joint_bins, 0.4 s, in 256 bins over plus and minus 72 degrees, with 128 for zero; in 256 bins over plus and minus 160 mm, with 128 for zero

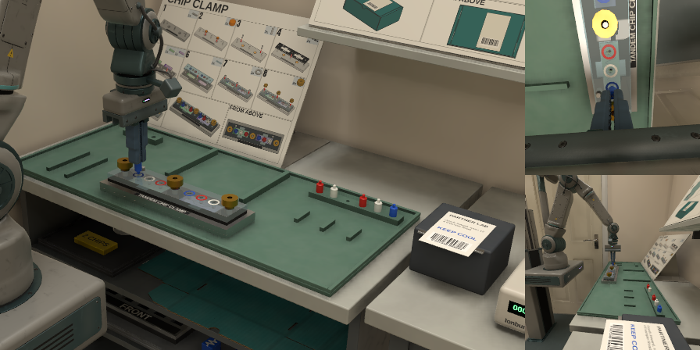R joints 6 18 17 125 -8 38 108, 452 57 80, 1 0 -100, -100 4 -1, 4. Torso joints 452. Camera -497 -769 620, 78 47 -42, 53 -85 4

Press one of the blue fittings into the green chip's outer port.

127 130 127 129 127 126 129 0 128
